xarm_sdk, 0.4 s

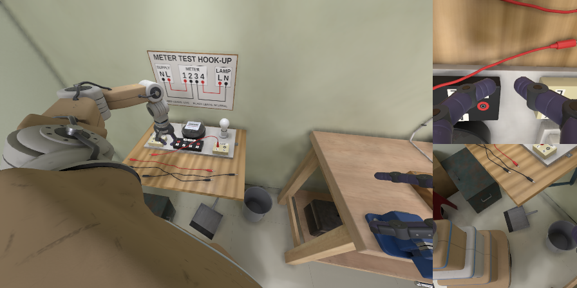R 355 -90 399, -6 73 -68, 98 -7 -16, 126, tips 0 -74 146, 0 74 147. L 309 609 100, 3 15 -99, -63 77 10, 17, tips 0 17 146, 0 -16 146. Base. Camera 77 56 647, 52 47 -71, 67 -75 0
right.set_servo_cartesian([355.4, -90.4, 399.4, -166.7, -45.6, 76.3])
right.set_gripper_position(850)
right.move_thumb(0.0, -74.4, 146.1)
right.move_index(0.0, 73.6, 146.7)
left.set_servo_cartesian([309.0, 609.1, 100.1, 174.4, 6.9, -141.5])
left.set_gripper_position(113)
left.move_thumb(0.0, 17.0, 146.2)
left.move_index(0.0, -16.3, 146.5)
base.move(0.0, 0.0, 0.0)

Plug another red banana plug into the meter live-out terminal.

right.set_servo_cartesian([355.5, -90.6, 399.4, -166.8, -45.7, 76.3])
left.set_servo_cartesian([285.4, 619.5, 104.4, 181.0, 7.6, -107.9])
left.set_gripper_position(115)
left.move_thumb(0.0, 17.0, 145.9)
left.move_index(0.0, -16.6, 146.6)
base.move(0.0, 0.1, 0.0)
